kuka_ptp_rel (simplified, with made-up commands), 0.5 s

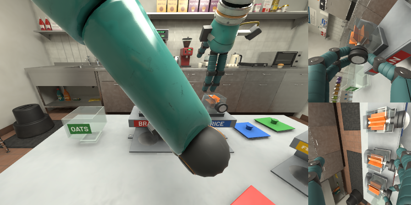R joints 127 54 -123 107 -110 47 91, 577 -165 301, 63 -6 -78, -78 0 -63, 126, tips 0 -75 145, 12 74 146, -12 74 146. L joints 104 1 -126 84 -139 100 -8, 539 21 175, 90 40 -15, 3 -41 -91, 28, tips 0 21 143, 12 -23 146, -12 -24 146. Torso joints 487. Base. Head 0 23. Camera 200 0 340, 92 0 -39, 0 -100 0

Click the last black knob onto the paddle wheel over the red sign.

R: PTP_REL {A1 3.02, A2 9.31, A3 -1.10, A4 4.20, A5 6.19, A6 0.39, A7 -9.82}
L: PTP_REL {A1 0.04, A2 -0.06, A3 0.07, A4 0.33, A5 0.09, A6 0.33, A7 0.18}
L: GRIP(22.4)
L: SET_thumb({thumb_x 0.0, thumb_y 39.4, thumb_z 22.6})
L: SET_index({index_x 0.0, index_y -35.0, index_z 15.2})
L: SET_middle({middle_x 0.0, middle_y -35.9, middle_z 15.3})
